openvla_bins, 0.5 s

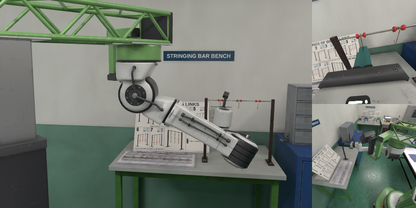R 318 27 1557, 15 -13 98, 99 3 -15, 0. Base. Camera 1337, 0 -99 -14

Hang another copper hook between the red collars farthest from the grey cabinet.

128 128 128 128 128 128 42 128 128 128
